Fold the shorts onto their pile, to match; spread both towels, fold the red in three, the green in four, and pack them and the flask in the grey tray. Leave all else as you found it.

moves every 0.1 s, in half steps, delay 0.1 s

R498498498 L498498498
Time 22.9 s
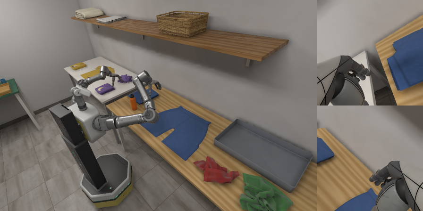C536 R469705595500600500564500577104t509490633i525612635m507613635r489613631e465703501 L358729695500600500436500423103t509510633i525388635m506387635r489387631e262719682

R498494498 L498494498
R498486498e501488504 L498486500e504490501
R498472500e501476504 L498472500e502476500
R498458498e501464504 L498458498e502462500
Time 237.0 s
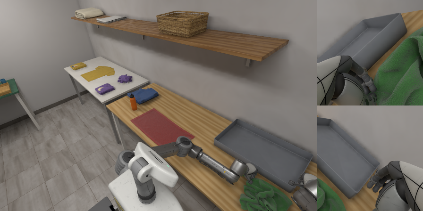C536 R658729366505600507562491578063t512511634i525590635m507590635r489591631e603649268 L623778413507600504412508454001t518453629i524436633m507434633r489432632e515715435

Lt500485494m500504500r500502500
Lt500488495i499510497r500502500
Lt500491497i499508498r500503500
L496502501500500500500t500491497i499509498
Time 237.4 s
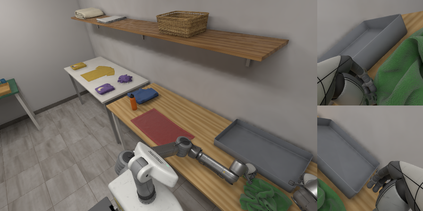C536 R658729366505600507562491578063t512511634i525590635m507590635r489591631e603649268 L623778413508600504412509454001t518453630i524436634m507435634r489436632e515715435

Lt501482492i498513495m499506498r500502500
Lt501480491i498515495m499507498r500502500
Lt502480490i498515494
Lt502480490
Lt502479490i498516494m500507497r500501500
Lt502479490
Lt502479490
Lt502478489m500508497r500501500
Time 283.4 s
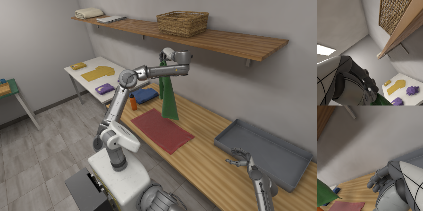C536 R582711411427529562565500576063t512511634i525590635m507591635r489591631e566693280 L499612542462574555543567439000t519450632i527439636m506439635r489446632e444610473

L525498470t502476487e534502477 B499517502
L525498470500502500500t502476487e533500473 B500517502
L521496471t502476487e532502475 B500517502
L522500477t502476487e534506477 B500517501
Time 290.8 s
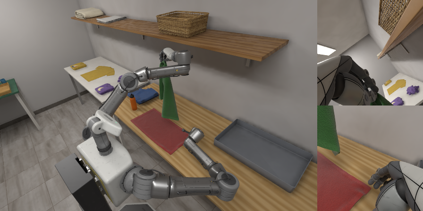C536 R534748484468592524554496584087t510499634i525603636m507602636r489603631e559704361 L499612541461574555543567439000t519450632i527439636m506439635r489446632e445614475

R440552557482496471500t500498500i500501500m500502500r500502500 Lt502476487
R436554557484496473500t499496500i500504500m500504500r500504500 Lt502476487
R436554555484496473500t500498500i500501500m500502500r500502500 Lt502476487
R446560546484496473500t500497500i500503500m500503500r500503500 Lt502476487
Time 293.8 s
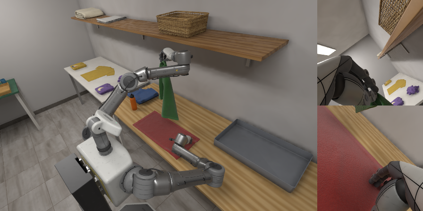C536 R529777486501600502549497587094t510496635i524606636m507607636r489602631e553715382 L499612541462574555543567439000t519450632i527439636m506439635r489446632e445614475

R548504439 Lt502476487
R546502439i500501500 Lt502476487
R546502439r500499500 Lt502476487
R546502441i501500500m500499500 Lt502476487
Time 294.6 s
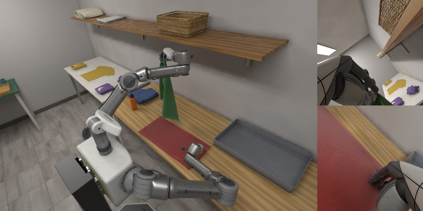C536 R548777463501600502548498588095t510495634i525606636m507607635r489602631e558707356 L499612541462574555543567439000t519450632i527439636m506439635r489446632e445614475

R546502439 Lt502476487
R546502441 Lt502476487
R546502441 Lt502476487
R546502439 Lt502476487
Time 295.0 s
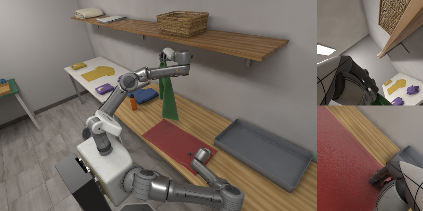C536 R557777451501600502547498588095t510495634i525606636m507607635r489601631e559702343 L499612541462574555543567439000t519450632i527439636m506439635r489446632e445614475

R546502439500500498500 Lt502476487
R546502439e493472454 Lt502476487
R546502441 Lt502476487
R546502441 Lt502476487
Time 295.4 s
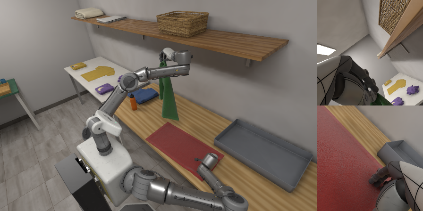C536 R567777440501600502547498588095t510495634i525606635m507607635r489601631e557697333 L499612541461574555543567439000t519450632i527439636m506439635r489446632e445614475

R546502441 Lt502476487
R546502439 Lt502476487
R544502440500498500500 Lt502476487
R536502451 Lt502476487
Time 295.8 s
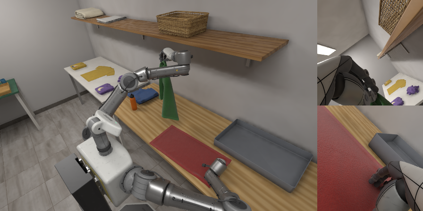C536 R576777428501600502547498588095t510495634i525606635m507607635r489601631e555691324 L499612541462574555543567439000t519450632i527439636m506439635r489446632e445614475

R526502464 Lt502476487
R513502480 Lt502476487
Lt502476487
Lt502476487
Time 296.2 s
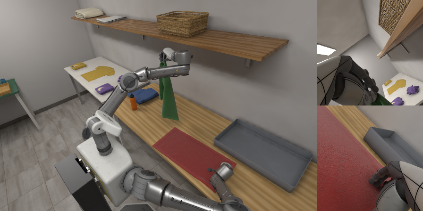C536 R582777421501600502546498589095t510495634i525606635m507607635r489601631e554688320 L499612541462574555543567439000t519450632i527439636m506439635r489446632e445614475

Lt502476487
Lt502476487
Lt502476487
R498496498 Lt502476487
R498480500r500502500 Lt502476487
R498458502t500502500i500499500m499498500r500505500 Lt502476487
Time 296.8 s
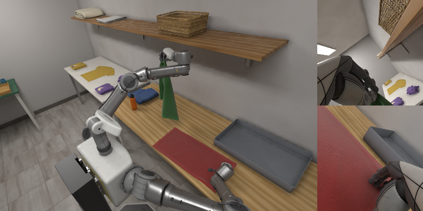C536 R582777421501600501546498589095t510495634i525606635m507607635r489601631e554688320 L499612541461574555543567439000t519450632i527439636m506439635r489446632e445614475

R495432505t500506501i500497501r500501500 Lt502476487
R494414511502498498500t500513502i500493501m500497500r500498500 Lt502476487
R489412520506488499500t500501500i500499500m500499500r500499500e498446500 Lt502476487
R483418528512480498500t500500499i500499499m500496500r500498500e497452504 L494502499t502476487
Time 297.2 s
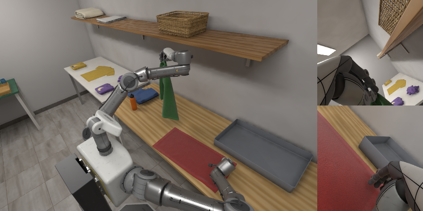C536 R582763423502600503545497589083t511503635i525601636m506604635r489602631e553680318 L499612541461574555543567439000t519450632i527439636m506439635r489446632e445614475

R475420541514474498500i500499499m500496500e499464506 L496504499t502476487
R467424553515474496500t500501499m500495500r500496500e504474515 L496506499t502476487
R459424566515474496500t501504500i500496500m500496500 L494506499t502476487
R451426575514474498500t500508501i500495501r500495500 L494508501t502476487
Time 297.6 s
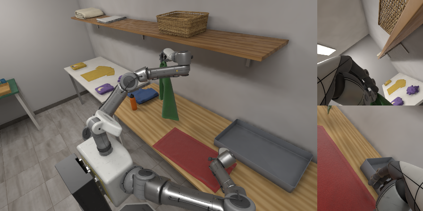C536 R577747432502599513529487595082t511501634i524599635m506600635r489599631e553672319 L499613541461574555543567439000t519450632i527439636m506439635r489446632e444614475

R449430579514474498500t501520500i500489500m500494499 L494508501t502476487
R449434579515474496500t500502500i500498500m500497500r500498500 L494510499t502476487
R447440579515474496500t500500499i500498499m500496500r500497500 L494510499t502476487e507504497
R447444575514474498500t500503499i500496500m500495500r500495500 L494508499t502476487e507504495
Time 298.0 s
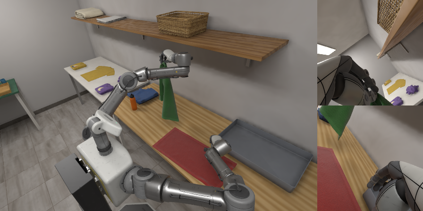C536 R567734449501597523510477597065t512513634i525592636m506595635r489596631e555669326 L499616542462574555543567439000t519450632i527439636m506439635r489446632e444613476

R449450567516474499500t501515499i500490500m500493500 L494506497t502476487
R454456557516478499500t500501500i500498500m500498500r500499500 L494506499t502476487
R460462546513492506500m500499500r500498500 L494506499t502476487
R463466539512506516500t499493500i500503500m500499500r500498500 L496506499t502476487
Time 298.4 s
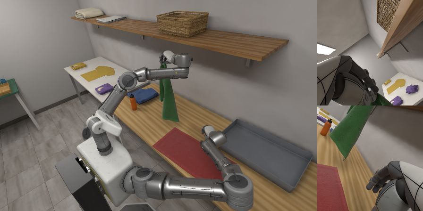C536 R558724462497594533494466594054t513518634i525587636m506589635r489591631e557666335 L499617541462574555543567439000t519450632i527439636m506439635r489446632e443612475

R466472533511516522500m500499500 L496506499t502476487
R467474531512520524500 L496504499t502476487
R467476527512522526500 L494504499t502476487
R468476525512524526500i500499500r500499500 L494504499t502476487
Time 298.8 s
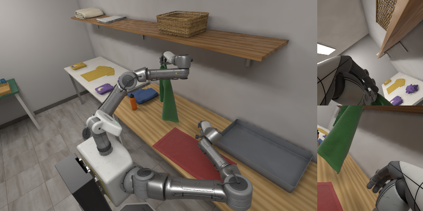C536 R551718470487590541510460591059t512513634i525589636m506589635r489590631e559673338 L499619542461574555543567439000t519450632i527439636m506439635r489446632e443613476

R470476522510524526500 L494504499500502500500t502476487
R471478520510522526500t500501500i501500500 L494504499t502476487
R471480518510522524500i500499500m500499500 L494504499t502476487
R469482517510522524500m501500500r500499500 L496504499t502476487
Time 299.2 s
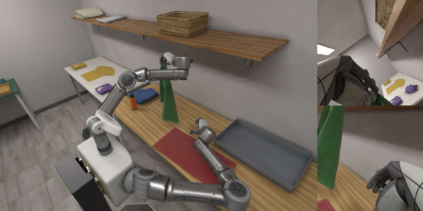C536 R545713474478584550533458585059t512513634i525588636m506589635r489589631e560685339 L499620541462574555542567439000t519450632i527439636m506439635r489446632e442612476

R469482515510522524500m500499500e498556522 Lt502476487
R469482515512522526500m500500501e496556522 L496502499t502476487
R468484513512524526500t500501500m500499500 L496504499t502476487
R468484513510524526500i500499500m500499500r500499500 Lt502476487
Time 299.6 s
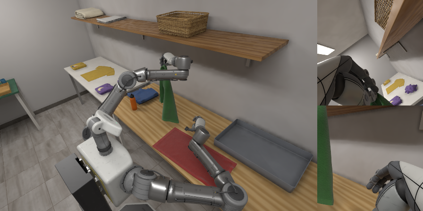C536 R539709478472575560553460575058t513514634i525587636m507588636r489588632e559697343 L499621542462574555542567439000t519450632i527439636m506439635r489446632e442612476

R466484513510522524500t500505500i500497500 L494504501t502476487
R468486513510522524500t500501500i501500500 L494502501500502500500t502476487
R464488512510522524500i501500500m500499500 L496504501t502476487
R464486512510522524500t500499500r500499500 L496502499t502476487
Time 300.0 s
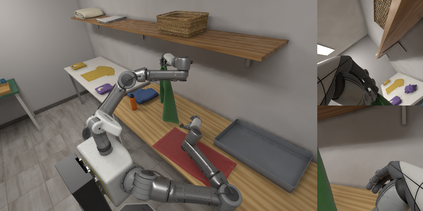C536 R533706481470565570571466562054t513516634i525586636m507587635r489587632e558709349 L499622542462574555542567439000t519450632i527439636m506439635r489446632e442612477

R461486514510522524500i500499500m500499500 L496504499t502476487
R461484516510522526500 Lt502476487
R457484517510522526500m500499500e481542566 L496502499t502476487
R454486519508522524500t500501500r500499500 L496502501t502476487
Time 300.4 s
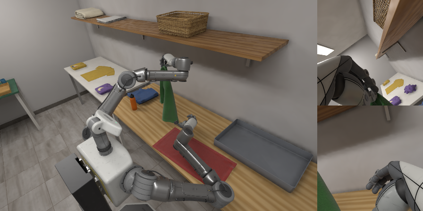C536 R526703484471554579585477547054t513516634i525586636m507586635r489587632e554720360 L500622542462574555542567439000t519450632i527439636m506439635r489446632e441612477

R452486521508522524500m500499500 L496502499t502476487
R450484520510522524500t500500501 L494502499500502498500t502476487
R448484524510522524500t500501500i500499500m500499500 L494502499t502476487
R445482526510522524500e457526592 L494502501t502476487
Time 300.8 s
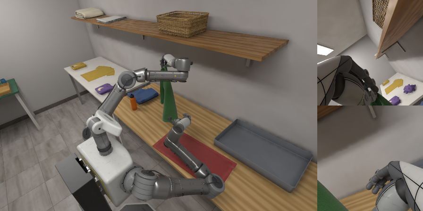C536 R517700488476544587594490531053t513516634i525586636m507585635r489586632e548728375 L500623542463574556541567438000t519450632i527439636m506439635r489446632e441612477

R438482531509520518500e454512598 L496502501t502476487
R432482534507520509500e451504603 L498504500t502476487
R423480540506518503500e442496610 Lt502476487
R414480543506518501500e433488613 L496502499t502476487
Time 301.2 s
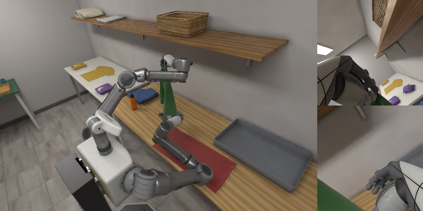C536 R505696495484536592599500517051t513517634i525585636m507585635r489586632e539732395 L500624542463574556541567438000t519450632i527439636m506439635r489446632e441612478

R403480547506518501500e425482613 L494502499t502476487
R403482547506518501500e420480605 Lt502476487
R419484538504514501500e430480582 L496500499t502476487
R441488525502510498500 L498500498t502476487
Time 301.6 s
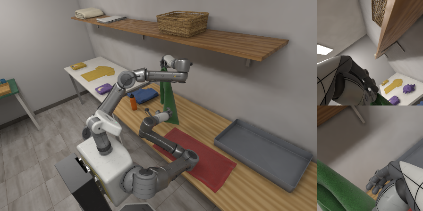C536 R487692504496532595600500504051t513517634i525585636m507585635r489586632e524729418 L499625542463574556542567438000t519450632i527439636m506439635r489446632e441612478

R472494512 Lt502476487
R491498503 Lt502476487
Lt502476487
Lt502476487
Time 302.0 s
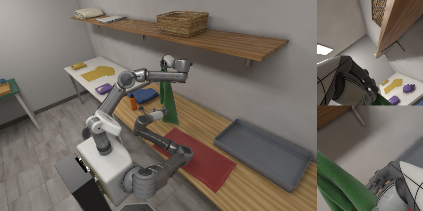C536 R482692507499532595600499501051t513517634i525585636m507585635r489586632e516727426 L500625542463575556542567438000t519450632i527439636m506439635r489446632e441612478

Lt502476487
Lt502476487
R500498498 Lt502476487
R501498496 L497498495t502476487
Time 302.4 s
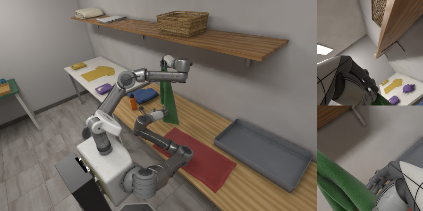C536 R482691507499532595600499501051t513517634i525585636m507585635r489586632e516727426 L499625542463575556542567438000t519450632i527439636m506439635r489446632e441612478

R501498496 Lt502476487
Lt502476487
Lt502476487
Lt502476487
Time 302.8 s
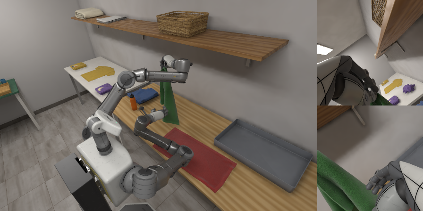C536 R482691507499532595600499501051t513517634i525585636m507585635r489586632e517727426 L499625542463574556542567438000t519450632i527439636m506439635r489446632e441612478

Lt502476487
Lt502476487
Lt502476487
Lt502476487
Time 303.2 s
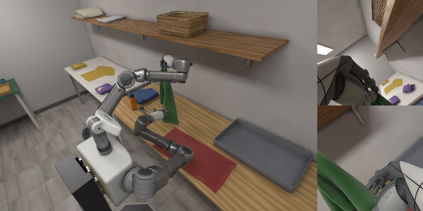C536 R482691507499532595600499501051t513517634i525585636m507585635r489586632e517727426 L499625542463575556542567438000t519450632i527439636m506439635r489446632e441612478

Lt502476487
Lt502476487
Lt502476487
Lt502476487
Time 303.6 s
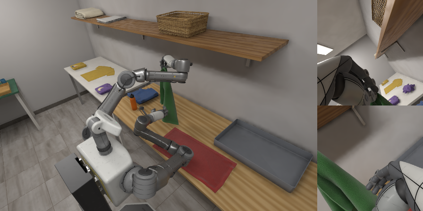C536 R482691507499532595600499501051t513517634i525585636m507585635r489586632e517727426 L499625542463575556542567438000t519450632i527439636m506439635r489446632e441612478

Lt502476487
Lt502476487
Lt502476487
Lt502476487
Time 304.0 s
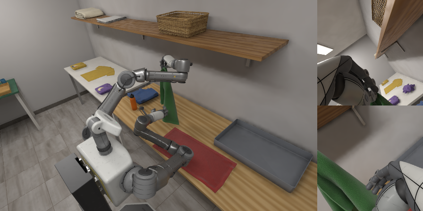C536 R482691507499532595600499501051t513517634i525585636m507585635r489586632e517727426 L499625542463575556542567438000t519450632i527439636m506439635r489446632e441612478

Lt502476487
Lt502476487
Lt502476487
Lt502476487
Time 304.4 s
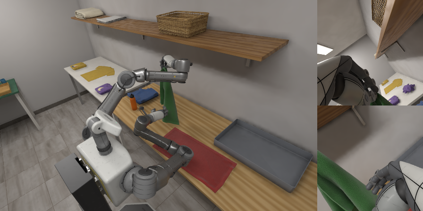C536 R482691507499532595600499501051t513517634i525585636m507585635r489586632e517727426 L499625542463575556542567438000t519450632i527439636m506439635r489446632e441612478

Lt502476487
Lt502476487
Lt502476487
Lt502476487
Lt502476487
Lt502476487
Lt502476487
Lt502476487
Lt502476487
Ri500499500 Lt502476487
R495500503502504500500m500499500r500499500 Lt502476487
R490502511502508498500 Lt502476487
R483504519503514494500t500502500i500499500r500498500 Lt502476487
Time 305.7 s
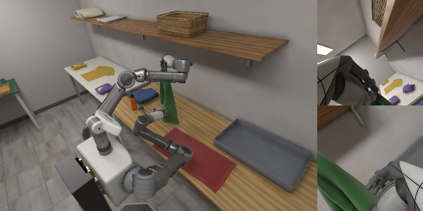C536 R482692508501531595600499499051t513517634i525584636m507584635r489585632e516727426 L500625542463574556542567438000t519450632i527439636m506439635r489446632e441612478

R477504529503520492500t500506500i499496500m500498500r500497500e453504529 Lt502476487
R476508535503524492500t500501500i500498500r500498500e430518531 Lt502476487
R478510539503524492500t500502500i500498500r500497500e425522528 Lt502476487
R482510538506524491500t500509499i500494499m500496499e433514524 Lt502476487
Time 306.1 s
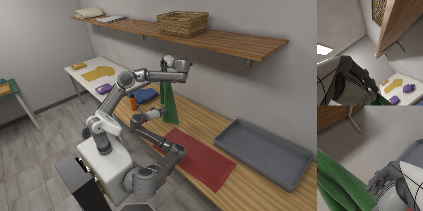C536 R478693514516529594599495485045t514520634i525581636m506582635r489583632e506728432 L499625542463575556542567438000t519450632i527439636m506439635r489446632e441612478

R486508536506524491500t500501500i500498500m500498500e440504523 Lt502476487
R490508537504522490500t500501500i500498500r500498500e450496522 Lt502476487
R489510541504520490500r500499500e462484524 Lt502476487
R493510543504518488500r500498500e474472524 Lt502476487
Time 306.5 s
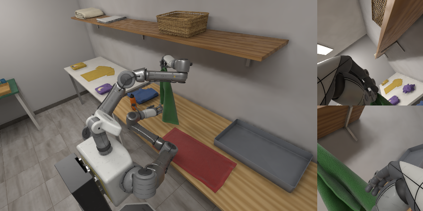C536 R476695522533525591594489469040t514523634i525578635m506580635r489580632e493729437 L499625542463575556542567438000t519450632i527439636m506439635r489446632e441612478

R499512546502516488500t500504500i500497500m500499500r500498500e480464525 Lt502476487
R507510546502516488500t500501500i500499500m500498500e484460524 Lt502476487
R514510541502516488500t500502500i500498500m500499500e484462522 Lt502476487
R521508534501514492500t500499500i500501500m500498500e493462517 Lt502476487
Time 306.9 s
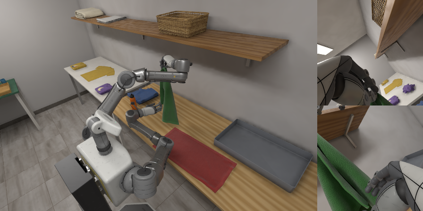C536 R477698532546519586588481457037t514525634i525577635m506579635r489578632e488722442 L499625542463575556542567438000t519450632i527439636m506439635r489446632e441612478

R526506528501510496500e500466514 Lt502476487
R532504525500508500500e504466513 Lt502476487
R536504526500508500500e504466511 Lt502476487
R533502524500508500500e500468510 Lt502476487
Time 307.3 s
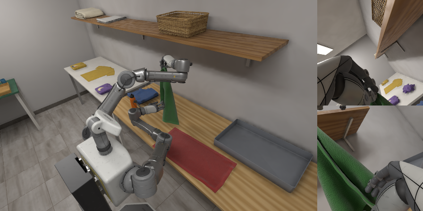C536 R483699539554517582584479450037t514524634i525577635m506578635r489578632e487714446 L499625542463575556542567438000t519450632i527439636m506439635r489446632e441612478

R525500518500506500500e496476510 Lt502476487
R515498508500504502500e497486506 Lt502476487
Lt502476487
R501498496 Lt502476487
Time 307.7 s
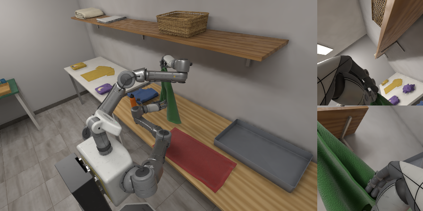C536 R488700543557517580582479446037t514524634i525577635m506578635r489578632e486709447 L499625543463575556542567438000t519450632i527439636m506439635r489446632e441612478

Lt502476487
Lt502476487
Lt502476487
Lt502476487
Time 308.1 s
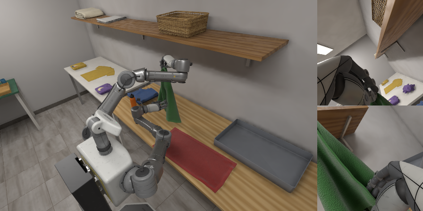C536 R488700543557518580582479446037t514524634i525577635m506578635r489578632e486709447 L499625542463575556542567438000t519450632i527439636m506439635r489446632e441612478

Lt502476487
Lt502476487
Lt502476487
Lt502476487
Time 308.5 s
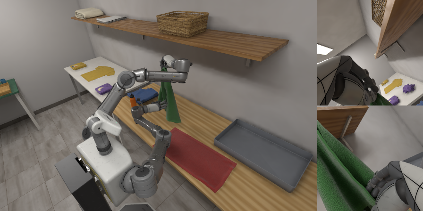C536 R488700543557518580582479446037t514524634i525577635m506578635r489578632e486709447 L499625542463575556542567438000t519450632i527439636m506439635r489446632e441612478

Lt502476487
Lt502476487
Lt502476487
Lt502476487
